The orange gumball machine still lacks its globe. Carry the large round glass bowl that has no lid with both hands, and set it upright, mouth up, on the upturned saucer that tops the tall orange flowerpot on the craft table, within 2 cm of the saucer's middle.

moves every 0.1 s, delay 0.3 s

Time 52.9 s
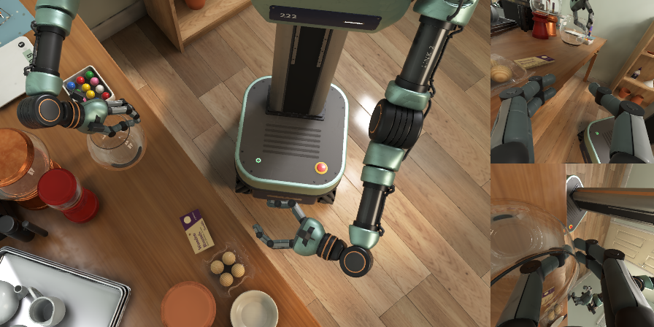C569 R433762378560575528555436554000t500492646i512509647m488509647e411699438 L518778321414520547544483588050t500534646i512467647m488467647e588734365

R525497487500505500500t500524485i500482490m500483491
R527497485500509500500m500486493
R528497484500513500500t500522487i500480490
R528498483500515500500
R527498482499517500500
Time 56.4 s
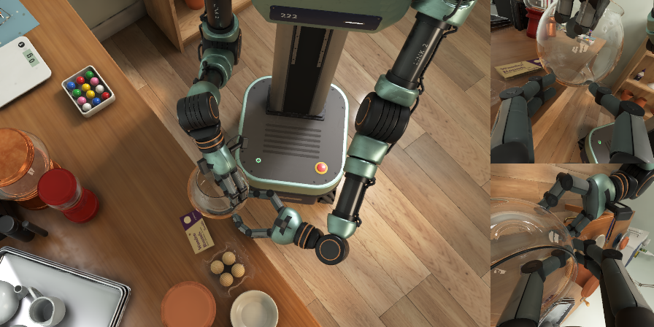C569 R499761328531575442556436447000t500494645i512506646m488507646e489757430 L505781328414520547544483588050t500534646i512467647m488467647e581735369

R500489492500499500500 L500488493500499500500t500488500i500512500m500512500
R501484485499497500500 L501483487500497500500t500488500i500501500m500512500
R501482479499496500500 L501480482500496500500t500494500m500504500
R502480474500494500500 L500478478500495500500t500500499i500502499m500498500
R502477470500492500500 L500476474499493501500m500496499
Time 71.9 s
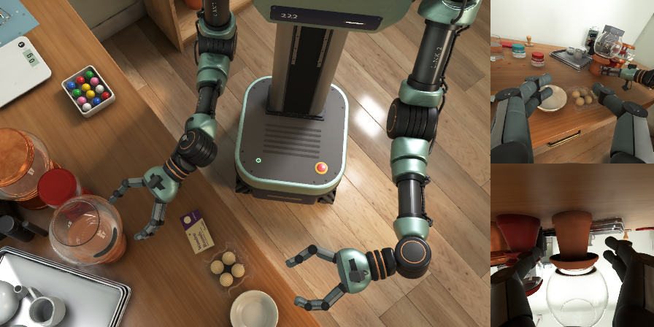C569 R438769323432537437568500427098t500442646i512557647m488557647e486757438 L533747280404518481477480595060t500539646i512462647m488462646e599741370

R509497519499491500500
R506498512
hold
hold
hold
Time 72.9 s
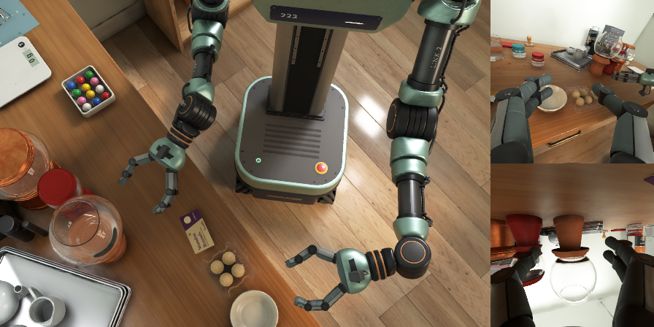C569 R443767333444537426580500440098t500442646i512557647m488557647e481753455 L533747280404518481477480595060t500539646i512462647m488462646e599741370

hold
R500499501
hold
hold
hold
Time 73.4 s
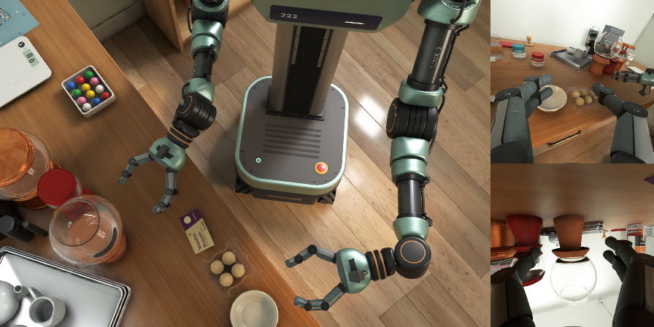C569 R443767333444537426580499440098t500442646i512557647m488557647e480753455 L533747280404518481477480595060t500539646i512462647m488462646e599741370

done
